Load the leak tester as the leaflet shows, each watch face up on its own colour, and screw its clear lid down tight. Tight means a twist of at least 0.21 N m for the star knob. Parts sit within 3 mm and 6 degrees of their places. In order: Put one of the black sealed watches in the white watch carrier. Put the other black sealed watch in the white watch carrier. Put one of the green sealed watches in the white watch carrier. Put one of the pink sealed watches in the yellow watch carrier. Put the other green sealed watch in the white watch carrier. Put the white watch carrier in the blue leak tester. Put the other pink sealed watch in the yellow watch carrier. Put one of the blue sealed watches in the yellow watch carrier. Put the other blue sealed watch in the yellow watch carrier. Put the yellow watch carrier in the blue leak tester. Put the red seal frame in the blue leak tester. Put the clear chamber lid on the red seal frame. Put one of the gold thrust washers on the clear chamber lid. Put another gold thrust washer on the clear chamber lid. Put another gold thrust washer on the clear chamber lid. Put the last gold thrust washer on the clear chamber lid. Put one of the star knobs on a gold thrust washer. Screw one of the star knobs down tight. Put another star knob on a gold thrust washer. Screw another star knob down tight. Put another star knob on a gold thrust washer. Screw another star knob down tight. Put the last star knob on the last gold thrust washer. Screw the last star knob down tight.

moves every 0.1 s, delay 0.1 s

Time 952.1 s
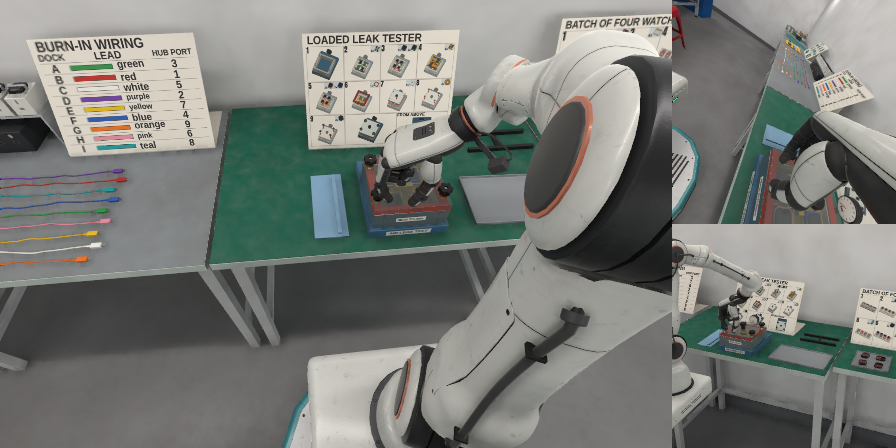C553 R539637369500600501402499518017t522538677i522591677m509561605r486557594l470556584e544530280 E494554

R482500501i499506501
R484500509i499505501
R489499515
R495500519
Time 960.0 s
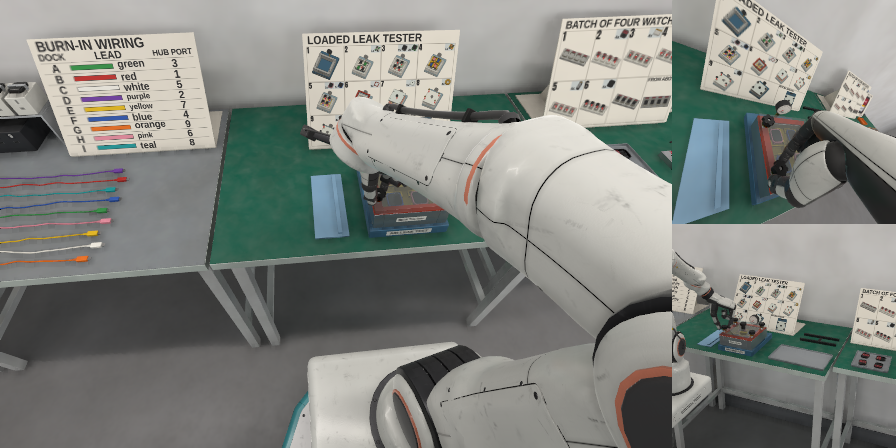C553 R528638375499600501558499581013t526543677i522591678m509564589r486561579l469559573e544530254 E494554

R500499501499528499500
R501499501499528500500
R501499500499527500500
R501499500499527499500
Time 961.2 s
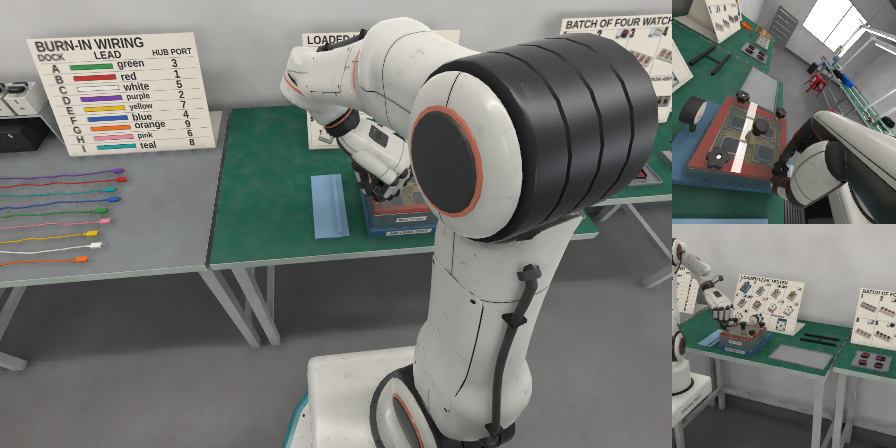C553 R528638375500600501595500470013t522543677i522591678m509564589r486561579l469559573e530533290 E494554

R500498500499519501500
R501498500499508501500
hold
hold
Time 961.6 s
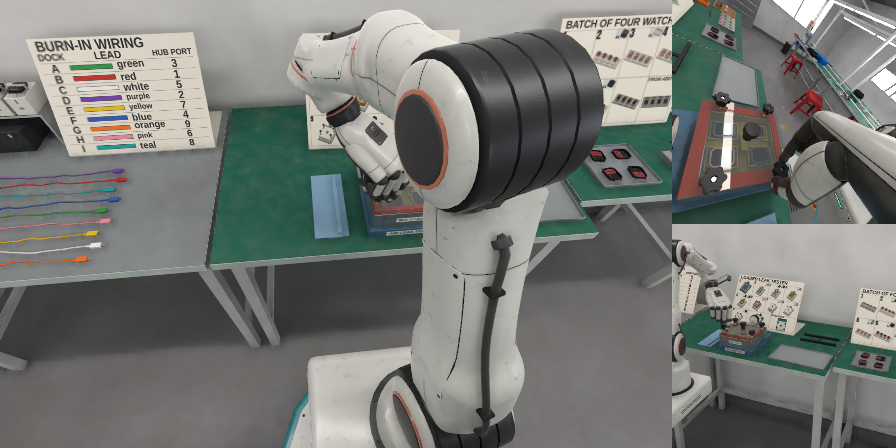C554 R528638375500600500586500450013t521543676i522591678m509564589r486561579l469559573e529535297 E494554

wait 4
Rt504520494i503480494
R500497500t501506499i501494499
Rt500499500i500501500
Rt500499500i500501500
Rt500498500i500501500
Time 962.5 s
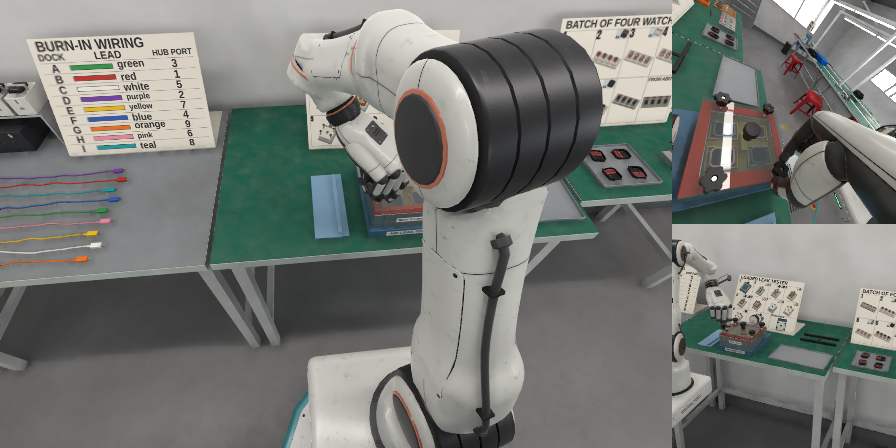C553 R528638376500600500587500450015t521542677i522593679m509564589r486561579l469559573e529535297 E494554

Rt500498500i500501500
Rt500497500i500501499
Ri500501499
R501500499
hold
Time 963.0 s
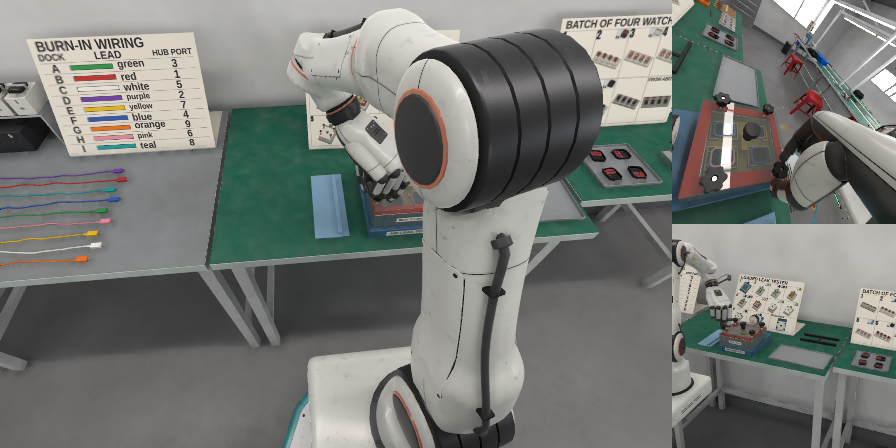C553 R528638376500600500587500450020t520539677i522595678m509564589r486561579l469559573e529535297 E494554

Rt501499500i500499500m500499506r500497504l501498505
Ri499499500m500497510r500497509l500498505
R501499499500498500500m500498511r500497509l501497505
R501499499500489500500i499500500m500500507r500499503l501499506
R501499499501478500500m499502505r500500503l501499506
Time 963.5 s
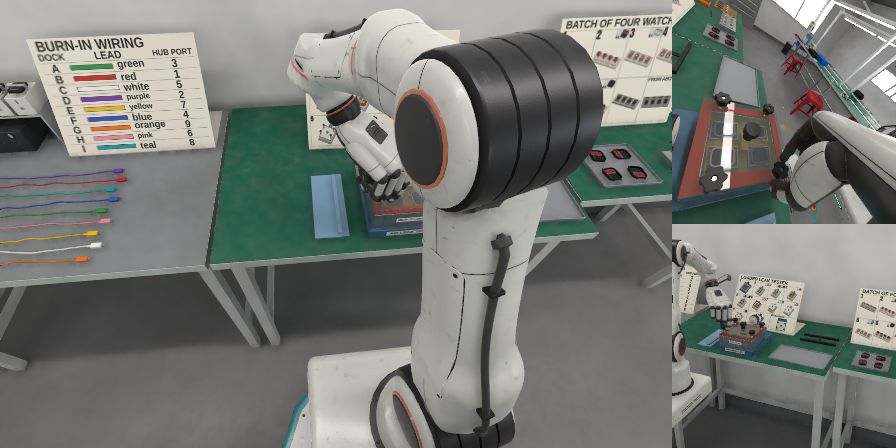C553 R528638376500600500587500451019t521538677i522595678m509561599r486557587l469556578e529535297 E494554

R501499498501466500500m500500503r500500503
R501499498500458500500m500500503r500501504l500500503
R501499498500455500500r500500503
R502499499501455501500
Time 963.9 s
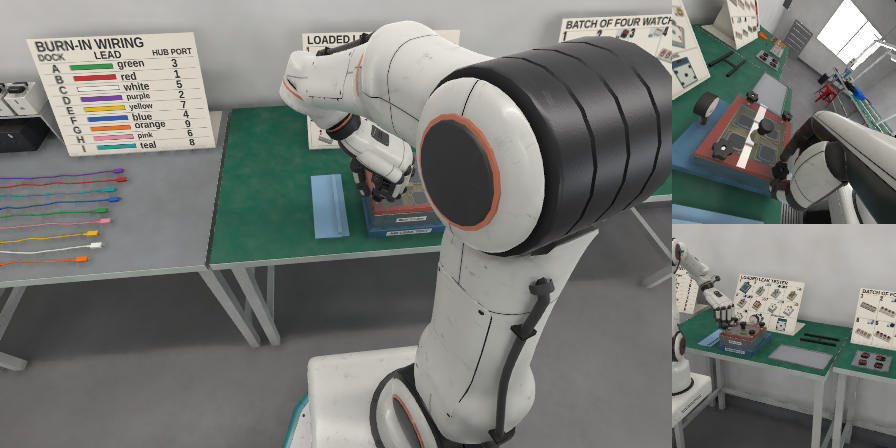C553 R528638376500600500600500496019t521538677i521595678m509561604r486557591l470555584e532532285 E494554

R502499499501455501500
R501499498501455500500m500500501r500500501
R501499498501456500500
R501498498501458501500
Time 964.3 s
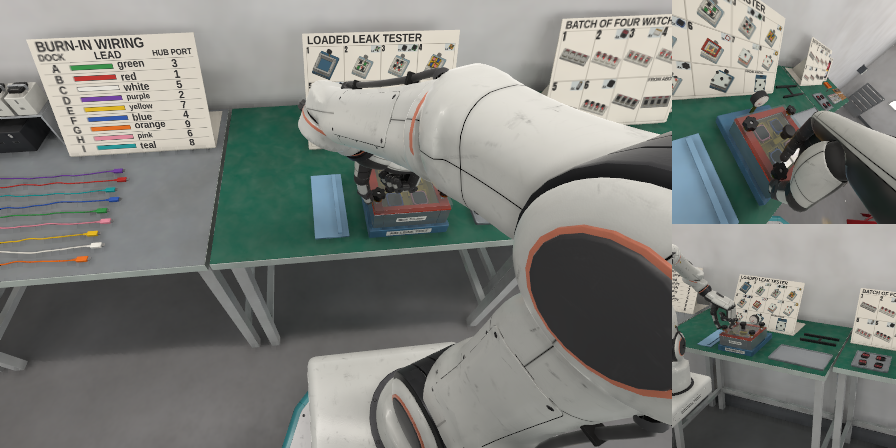C553 R528638376500600499579500561020t521537677i521595678m509561605r486557593l469556585e540529265 E494554

R501498498501465501500
R501499499501473501500
R500500499501476502500
R501499499501478502500
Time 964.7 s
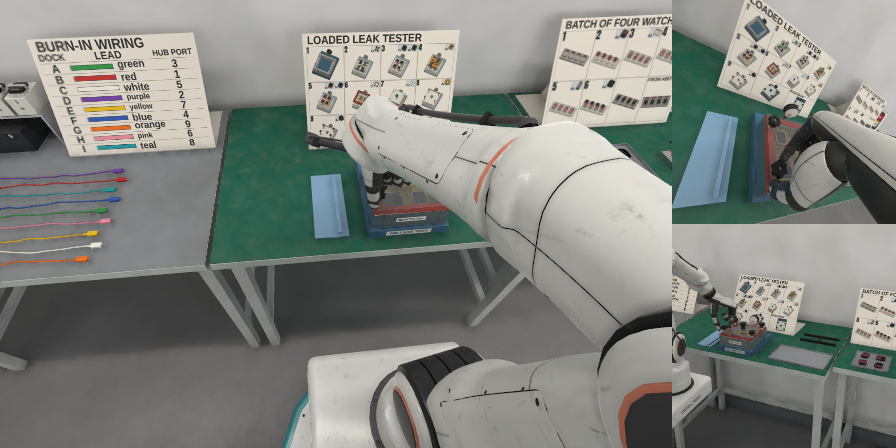C553 R528638375501600499537501593020t521537677i521595678m509561605r486557594l469556585e544531252 E494554

R501499499501481501500
R501498500501483501500
R501499500501486501500
hold
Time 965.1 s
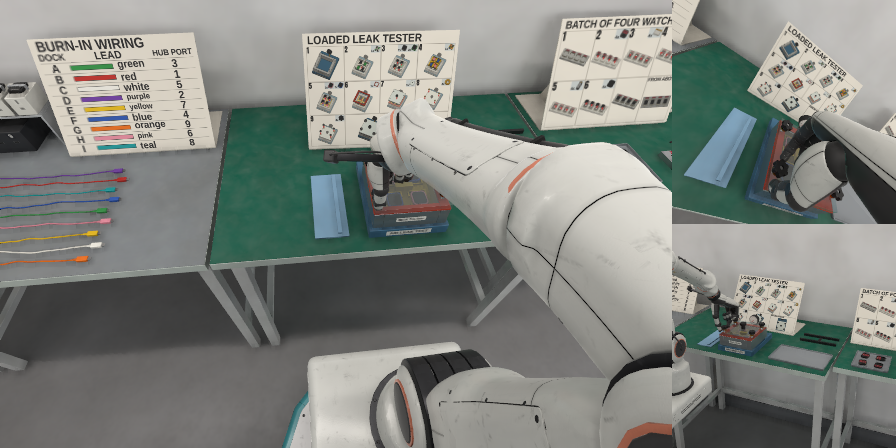C553 R528638375500600500507500600020t521537677i521595678m509561605r486557594l469556585e542531248 E494554

R500500500500498501500
hold
R501499500
hold
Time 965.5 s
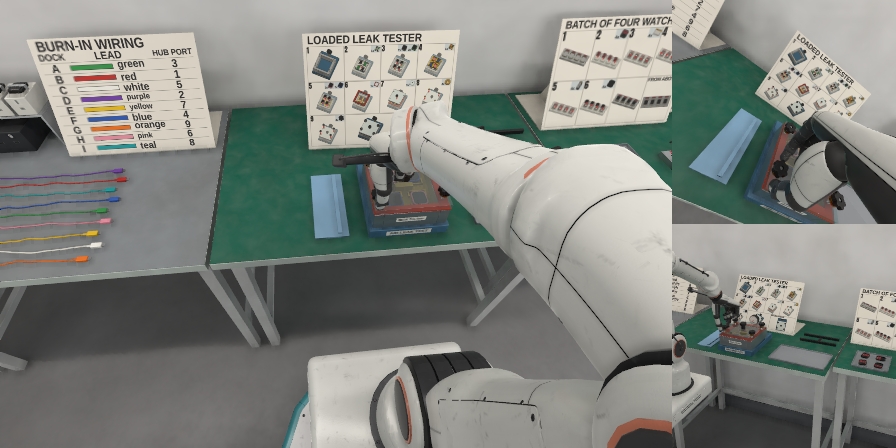C553 R528638375500600500500500600020t521537677i521595678m509561605r486557594l469556585e541531248 E494554

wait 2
R500500500
R500501500
hold
R501501500
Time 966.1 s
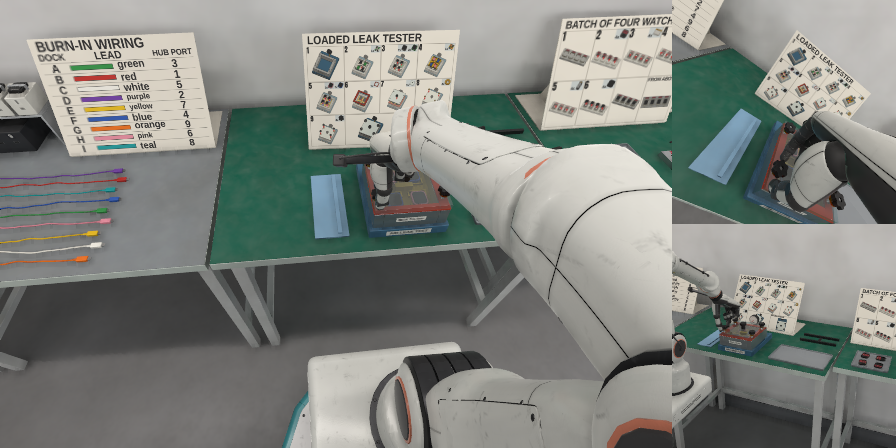C553 R528638375500600500500500600020t521537677i521595678m509561605r486557594l469556585e541531248 E494554

hold
R500500500
hold
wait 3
R501499501t500505500i500497500
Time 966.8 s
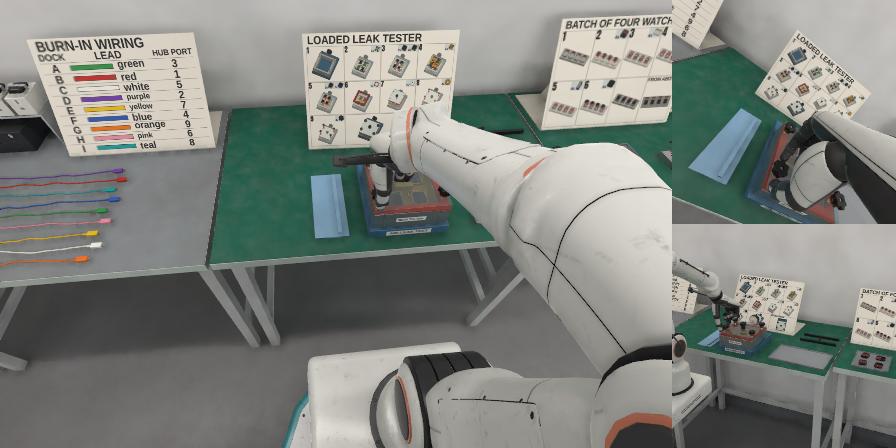C553 R528638375500600500500500600020t521537677i521595678m509561605r486557594l469556585e541531248 E494554

R500499502500502500500t500506500i500496500
R500500502500507500500i500496500
R500500501500513500500t500500499i500496500
R500499500500516500500t500500499i500496500
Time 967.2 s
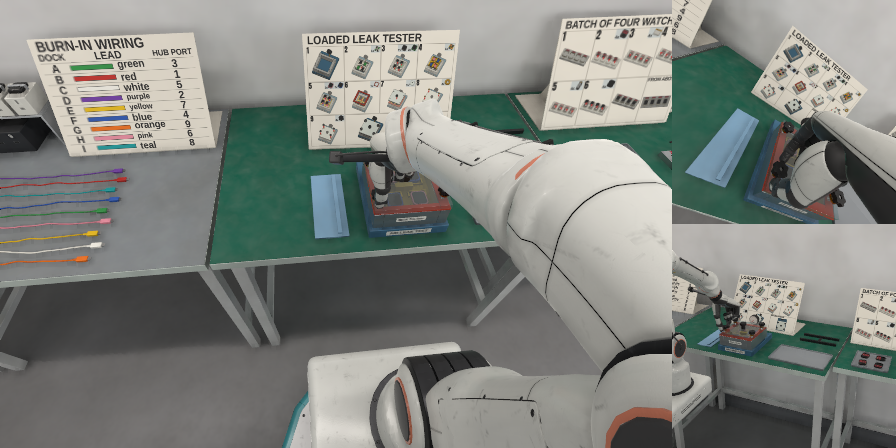C553 R528638376499600500507500600015t521540677i522592678m509561605r486557594l469556585e541531249 E494554

R501499501500516499500t501502500i500499500
R501499501500516499500t501513497i501491497m499501498r500500498l501500498
R500499501501516499500t502523494i503481494m500500495r500500496l501501496
R500499501501516499500t503530490i504475491r500500496
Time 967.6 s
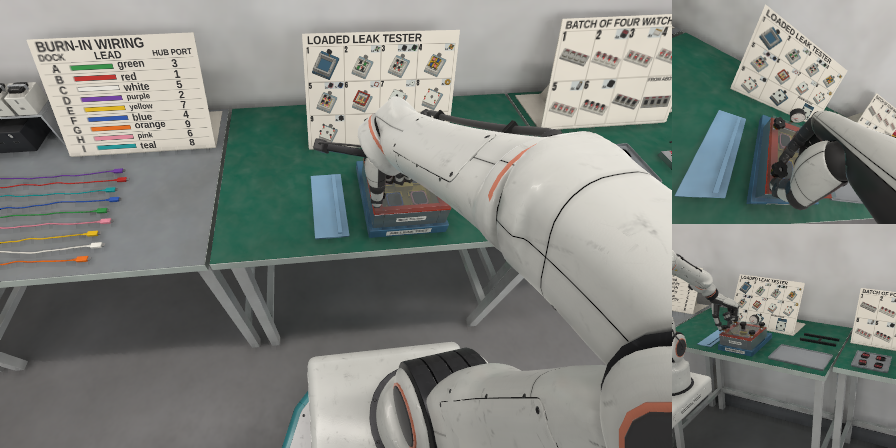C553 R528638376499600500531500595012t520541676i522588677m509562604r486557593l470556584e543531250 E494554

R500499501500516499500t504529491m500500495r500500496l501501496
R500498502500516499500t505529491m500500495r500500496l501501497
R500498501500516500500r500500496l501501497
R501498501500516500500m500500496r500501496l500501497
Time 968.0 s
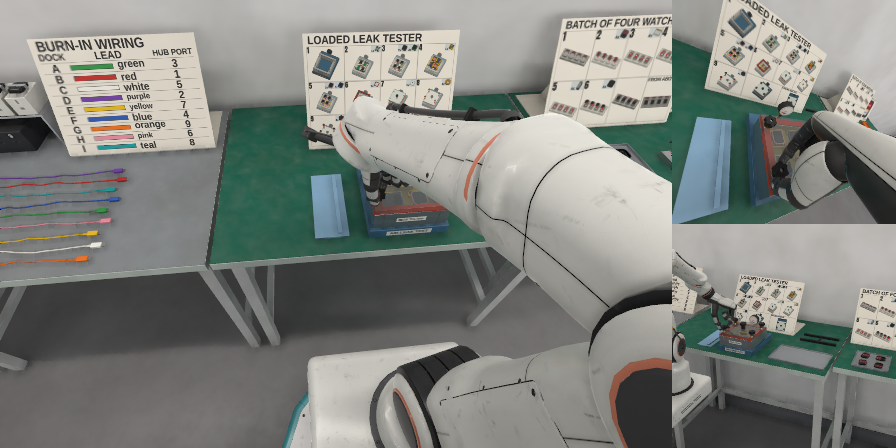C553 R528638376500600501553500584009t519543676i523585677m509562597r486557587l470557579e544530255 E494554

R501498501500516499500t506528491m500500496r500501496l500500497
R500498501500516499500t507528491m500500496r500501496l500501497
R500498501499516500500m500500496r499501497l500501497
R501498501499521500500
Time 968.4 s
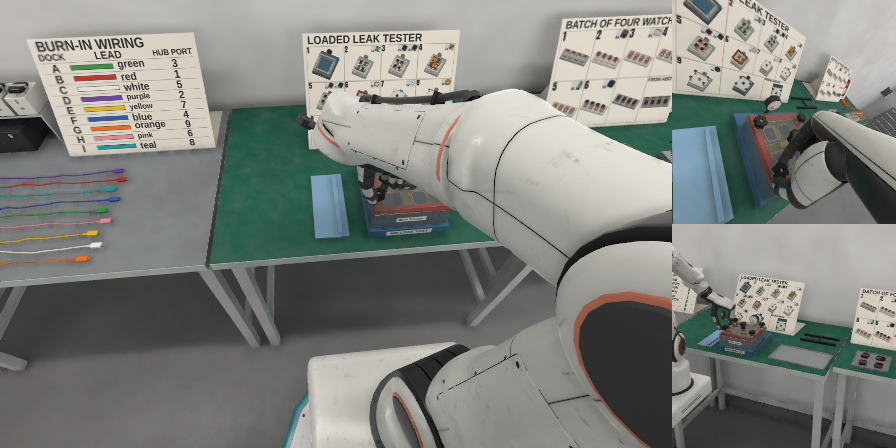C553 R528638376500600501572500569009t518544676i523585677m509562592r486558582l470558575e542530261 E494554

R500498501500526500500m500501498r499502498l500501498
R500498501500528499500t508529490m500502498
R500498501499528500500
R500498502499528500500t510528491r500502499
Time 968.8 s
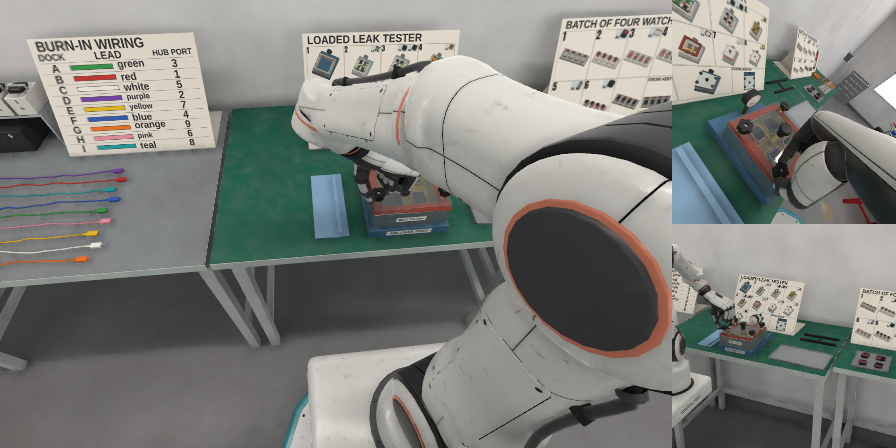C553 R528638376500600501593500538009t516544676i523585677m510564589r486560580l469560573e538529271 E494554

R500498502500528500500
R500497501500528500500t513528491i503479492
R500497501499527500500
R499498502499520500500t516528491
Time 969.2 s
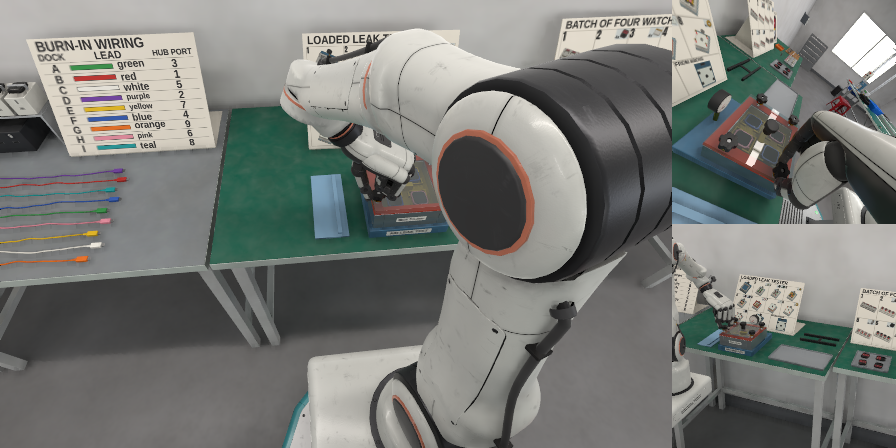C553 R528639376500600501600500498009t514544676i523586677m510564589r486561579l469560572e533531283 E494554

R499498501499514500500
R500497501500511501500
R501499499500497500500t518527491
hold
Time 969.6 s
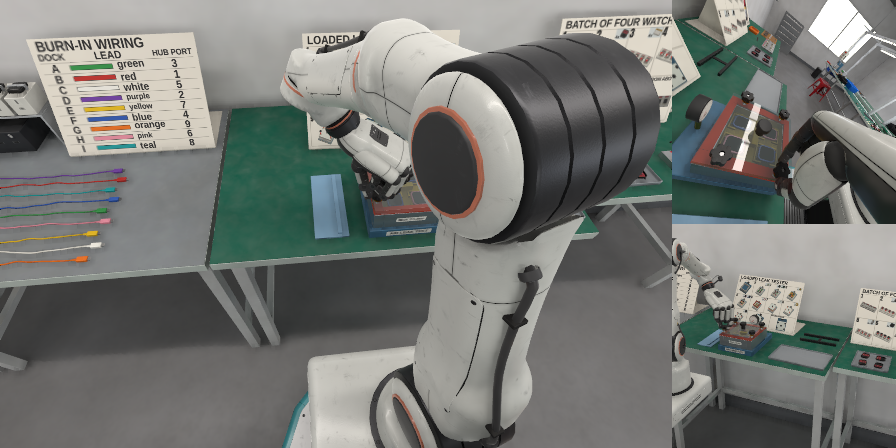C553 R528639376500600500598500480009t513545675i523586677m510564589r486561579l469560572e530533290 E494554

R500499500
hold
Rt518528491i503479493
R501499500500503501500
R501499501501508501500
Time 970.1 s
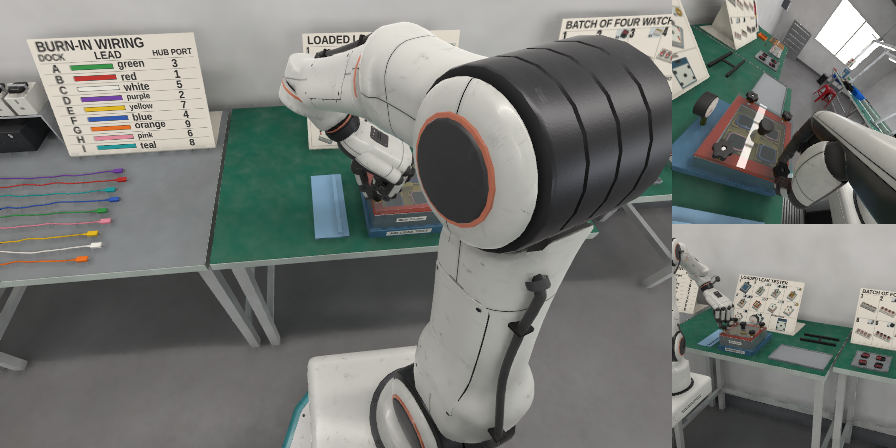C553 R528639376501600500599499487009t515545675i523586677m510564589r486561579l469560572e531532288 E494554

R501499501501512500500
R500499501500513500500
R501499501500512500500t520528491i502478492
R501499501500509500500
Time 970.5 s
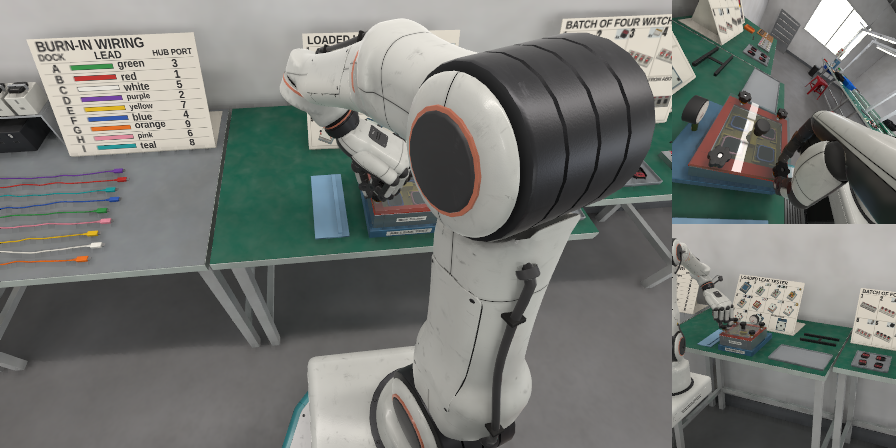C553 R528639376501600501597500475009t515545676i524587677m510564589r486561579l469560572e530533291 E494554

R501500500500506501500
R501499499500499500500
Rt501521493i503476492
R499499497500500500500t494517494i504477492
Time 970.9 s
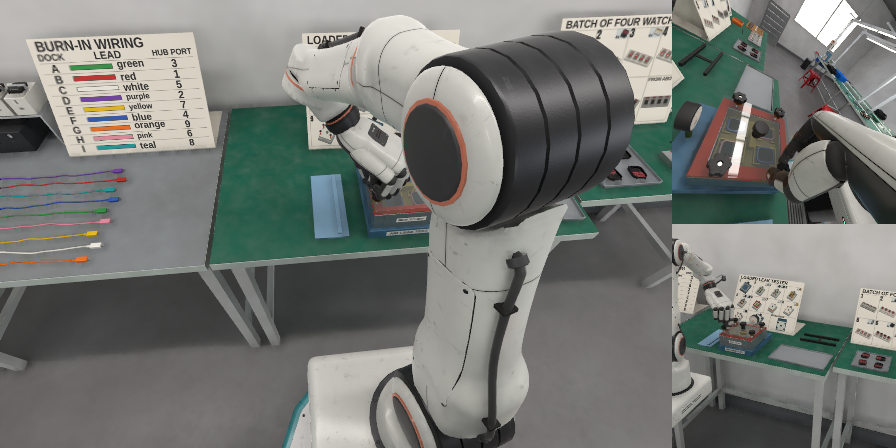C554 R528639376501600501595499470000t536554674i522585677m510564589r486561579l469560572e529534292 E494554

Rt486516494i504476491
hold
R500499499500500500500
hold
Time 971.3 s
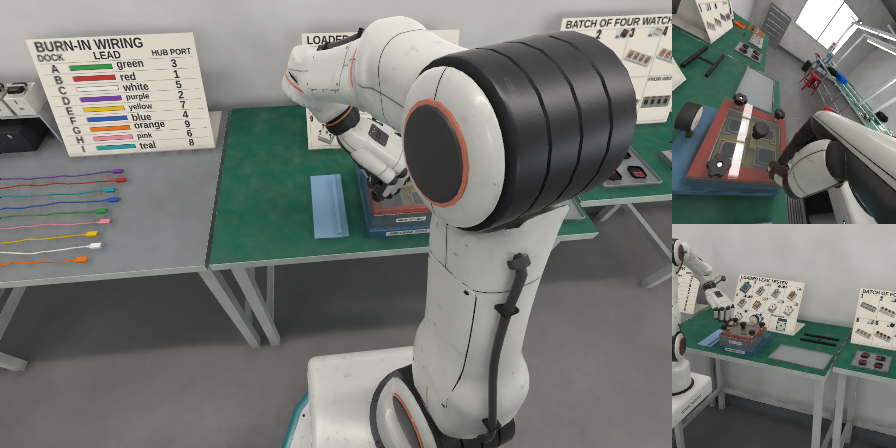C554 R529639376502600501595499470000t538561672i522583677m510564589r486561579l469560572e529534292 E494554

Rt490507498i504478492
Rt492502500
Rt492502500i504479492
hold
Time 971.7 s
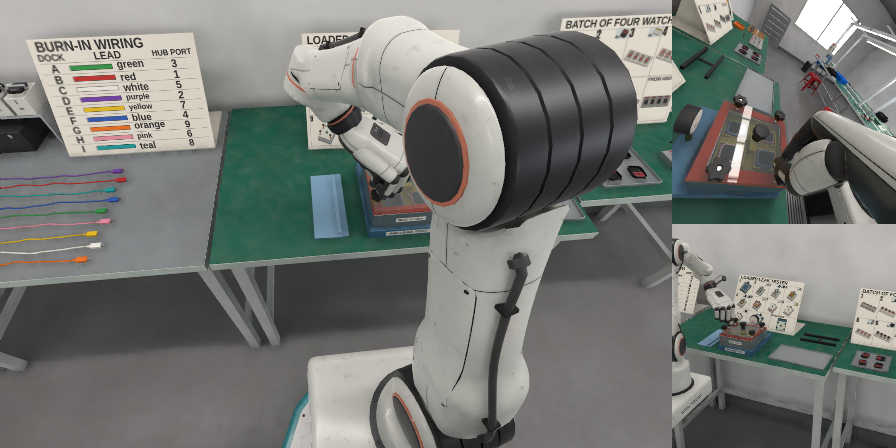C553 R530638377502600502595498470000t533572668i524580676m510564589r486561579l469560572e529534292 E494554

R494500496t491492503i501489496m500500503r500499502l501499502
R493500495t489476507i499504500m499499506r500497509l501497508
R492500495499500502500t489467508i498514501m499498514r500498509l501498508
R493501495t487464509i498515502m500499508r500499506l500499505
R494502495499500501500t484461509i498512502r500500503l500500502
Rt481454509i499504500m500500503r500500503l500500502
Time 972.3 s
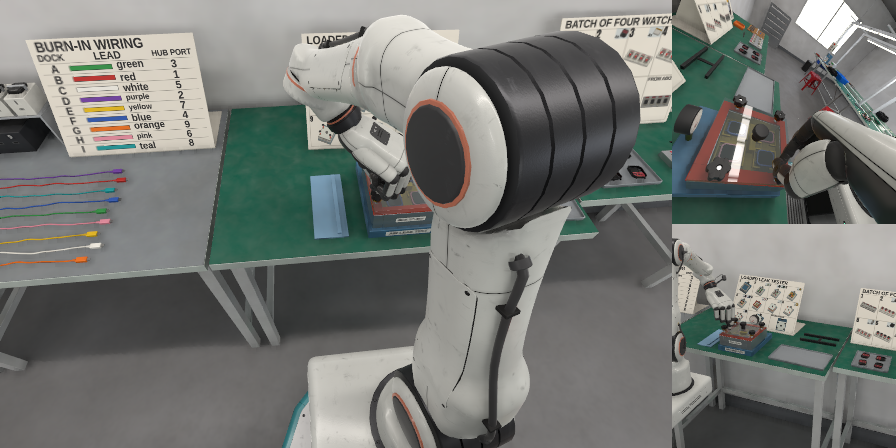C554 R529638377501600502595499470000t533569668i522592678m509562601r486559589l469557580e529534292 E494554

Rt479449509m499499505r500500503l500500502
Rt477444508i500499500r500500503l500500502
Rt475441507m500500502r500499502
Rt474442507l501499501
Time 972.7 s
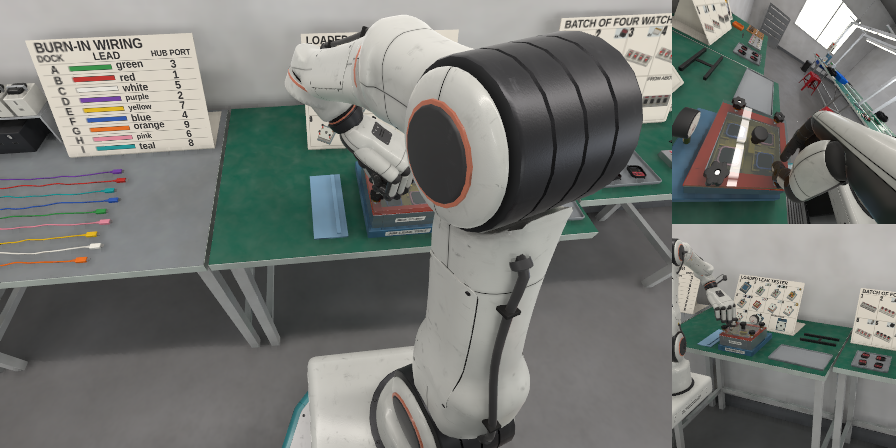C554 R530638377502600502595499469000t531563669i521596678m509561604r486558592l469557583e529534292 E494554

Rt474444507r500499501l501499501
R486503495t473446506
Rt472446506
Rt472446505l500500501
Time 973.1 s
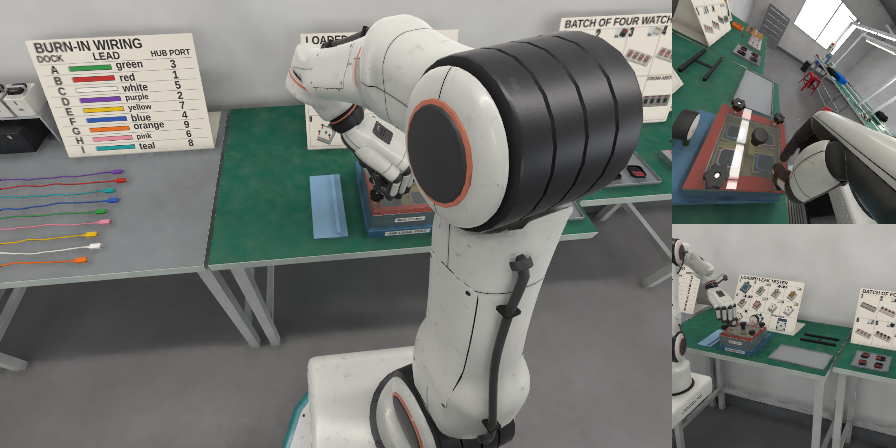C554 R530638377502600502595498469000t530561669i521596678m509561605r486557594l470556584e529534292 E494554

Rt471445505
Rt471445505
Rt470445505
Rt469445505
R486503493t482467509i500496500
R490503495t490479508i500494500
R495503497t492483508i500494500
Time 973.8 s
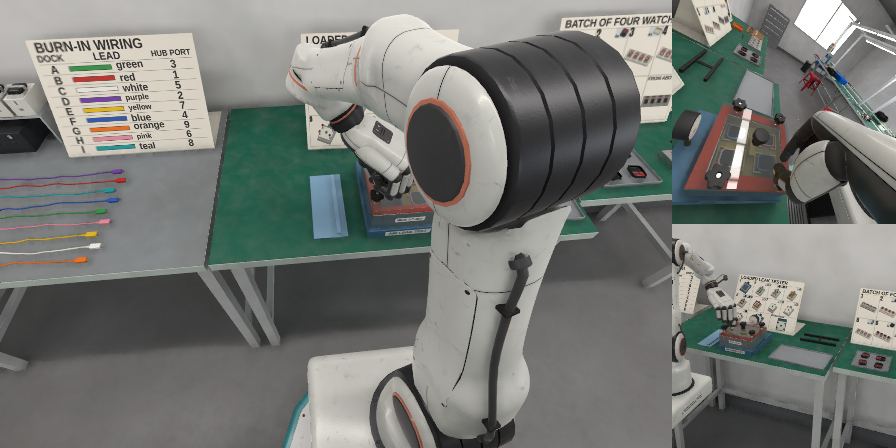C554 R530638377502600502595498469000t528562669i522595678m509561605r486557594l469556585e529534292 E494554

R500503498t492484507i500493500
R501501499t492485507i500493500
R500498499t493489505i501493500
R499493497t493495503i501493500
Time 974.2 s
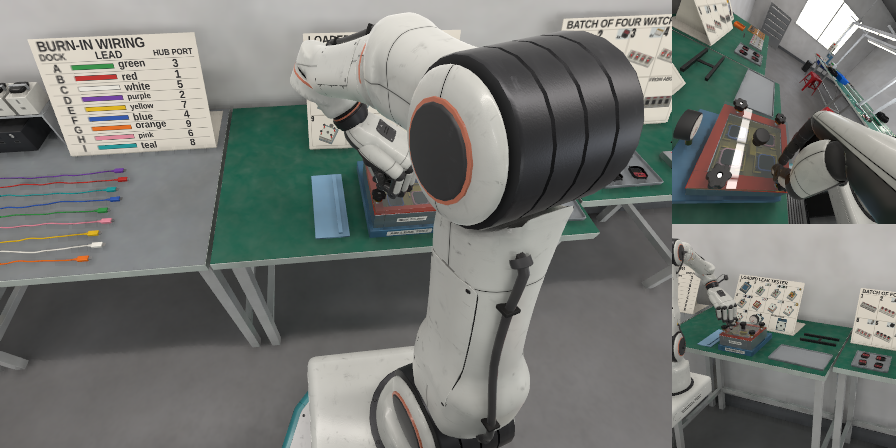C553 R532637378501600502595499469000t528559674i522586679m509562605r486557594l469556585e530534293 E494554

R495489496t494498502i501493500
R492489494t494501501i501493500
R491491493t494504500i501494500
R491494492t493503499i501495499r500500499l501500499
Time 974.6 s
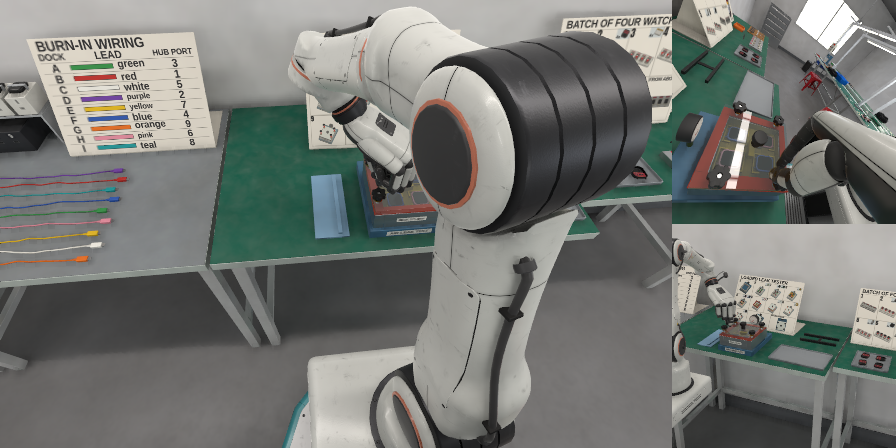C554 R531634378501600502595499470000t529556677i523578679m509562605r486557594l469556585e530533291 E494554

R495497496t499508498i501490497m500500497r500501497l501500497
R498499498t499507498i501493498m500500496r500500496l501500496
Rt499506499i500499500m500500496r500501497l500500497
Rm500500499r499500500l500499500
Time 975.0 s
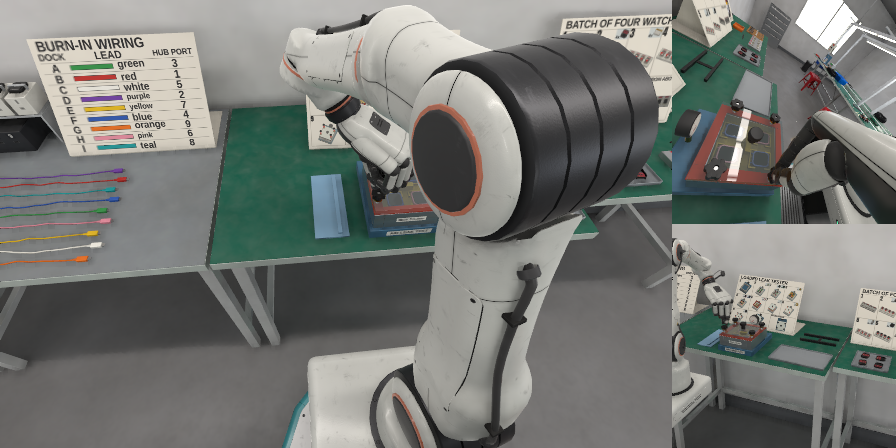C553 R528632376501600501595499470000t522556677i524573678m509562602r486557590l470556581e530533290 E494554

Rt500506498i501497499m500500501r500500501l500500501
Rt499504499i500498499m500500502
Rm500500502r500500501l500500501
Rt499501499i499503500r500500501
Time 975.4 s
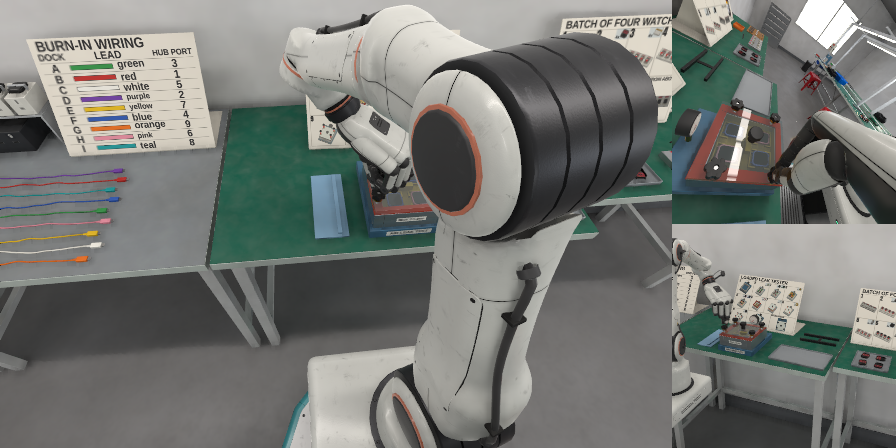C553 R528632376501600501595499470000t522556678i524573678m509562603r486557591l470556582e530533290 E494554

Rt499492499i498513502m500500502r500500502l501500502
Rt501490499i498521501m500500502r500500502l501500502
R501499499t500483499i498521501
Ri499515499
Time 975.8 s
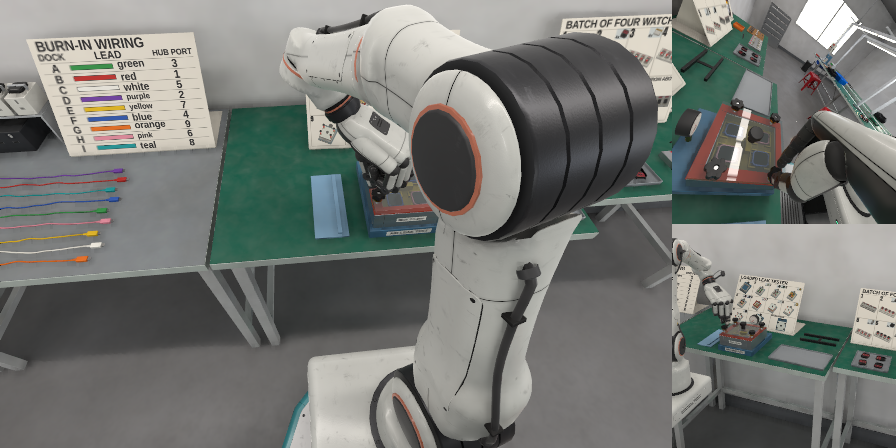C553 R528632376501600501595499470005t522548677i522586680m509562605r486557593l470555584e530533290 E494554

Ri499506498
Rt500497500
Ri500501499
hold
